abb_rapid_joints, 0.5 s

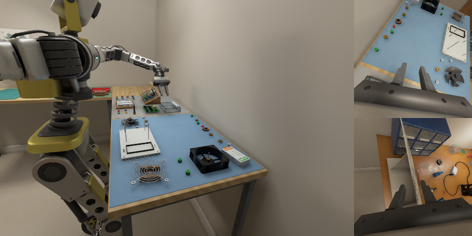R joints 95 145 -87 99 -134 91 31, -88 -733 237, -43 -49 -76, -87 -2 50, 40. L joints 104 68 -121 85 -41 62 -81, 471 309 162, 10 -63 -77, -98 -18 2, 33. Torso joints 430. Base. Camera 190 -723 399, 32 88 -36, 94 -33 5
T_ROB_R: MoveAbsJ [95.1,144.9,-86.6,98.6,-133.6,91.5,31.2], vmax, fine, tool0;
T_ROB_R: g_MoveTo 39.6;
T_ROB_L: MoveAbsJ [104.3,67.8,-120.8,85.0,-41.3,61.9,-80.9], vmax, fine, tool0;
T_ROB_L: g_MoveTo 33.2;
Set_torso [430.3];
Set_base [0.0,0.0,0.0];

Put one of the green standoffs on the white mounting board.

T_ROB_R: MoveAbsJ [98.5,139.9,-83.4,108.0,-122.0,98.5,32.9], vmax, fine, tool0;
T_ROB_L: MoveAbsJ [96.8,49.3,-123.3,68.8,-38.4,45.5,-65.9], vmax, fine, tool0;
Set_torso [432.0];
